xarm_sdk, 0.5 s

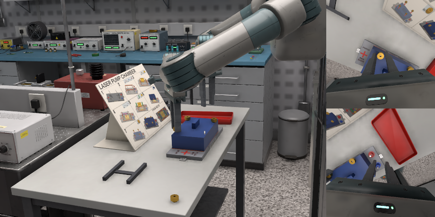R 385 -118 122, 0 0 -100, -76 -65 0, 33. L 495 108 90, 0 0 -100, 40 -92 0, 33. Base. Camera 282 1595 633, 17 -94 -29, -99 -16 -5
right.set_servo_cartesian([385.5, -118.0, 121.6, 179.8, 0.0, -49.7])
right.set_gripper_position(221)
left.set_servo_cartesian([495.0, 107.8, 90.2, 180.0, 0.1, 23.7])
left.set_gripper_position(217)
base.move(0.0, 0.0, 0.0)

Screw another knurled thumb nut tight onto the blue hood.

right.set_servo_cartesian([385.4, -118.1, 121.5, 179.8, 0.0, -49.7])
left.set_servo_cartesian([495.9, 108.0, 89.9, 180.2, -0.1, 17.5])
left.set_gripper_position(117)
base.move(0.0, 0.1, 0.0)
